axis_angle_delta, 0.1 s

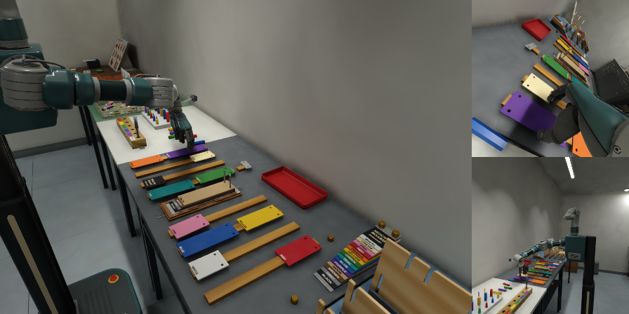R 540 44 53, -1 -2 -100, -2 -100 2, 63, tips 15 8 125, 24 85 126, 7 86 126, -10 40 66, -22 39 59. Base. Camera 119 -1028 598, 47 74 -47, 85 -53 0

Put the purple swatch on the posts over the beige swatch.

position: 0.1 0.2 -0.4; rotation: 0.63 -0.73 0.27 0.3; gripper: 6.3; thumb: 0.0 0.0 0.0; index: 0.0 0.0 0.0; middle: 0.0 0.0 0.0; ring: 0.0 0.0 0.0; little: 0.0 0.0 0.0
base: 0.0 0.0 0.0
